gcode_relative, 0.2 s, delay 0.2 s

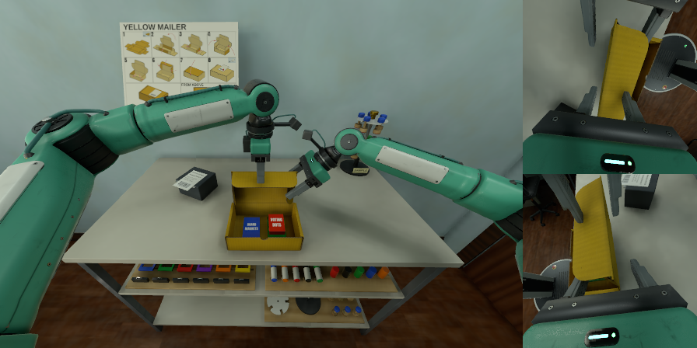R 570 -86 952, 0 71 -71, 100 1 1, 76. L 564 1 1004, 0 0 -100, -100 -1 0, 48. Base. Head 0 35. Camera 143 -1 1299, 82 0 -58, 0 -100 0

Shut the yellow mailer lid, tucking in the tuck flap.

T1 G91 G1 X-1.2 Y-23.1 Z21.3 A-0.5 B0.1 C0.0 S100.0
T2 G91 G1 X0.0 Y0.0 Z0.0 A0.0 B0.0 C0.0 S48.0
